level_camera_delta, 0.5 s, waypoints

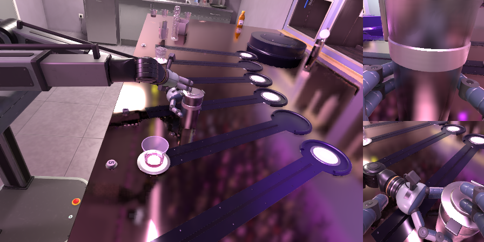R 30 375 772, 39 49 78, 90 -3 -44, 95, tips 0 -56 146, 12 55 147, -12 56 147. L 99 496 759, 54 14 -83, -84 0 -54, 71, tips 0 47 145, 12 -41 147, -12 -41 147. Camera 555, 7 58 81, 99 -13 0

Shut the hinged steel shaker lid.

R497476491500500503501t500501500i500500500m500500500 L500500500500500501511t500507500i500492500m500492500
